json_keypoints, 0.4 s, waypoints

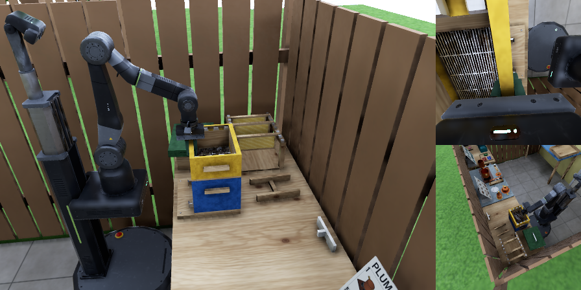R 407 -45 249, 0 -1 -100, -100 -5 0, 18. Base. Camera 483 -1147 948, 3 85 -52, 100 -5 -3
{"arm": {"points": [406.8, -44.1, 369.4, 425.9, -44.1, 249.4, 388.0, -46.1, 249.4]}, "base": [0.0, 0.0, 0.000]}

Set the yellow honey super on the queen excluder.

{"arm": {"points": [407.3, -44.4, 368.4, 433.4, -44.0, 248.5, 381.6, -46.8, 248.4]}, "base": [0.0, 0.1, 0.000]}
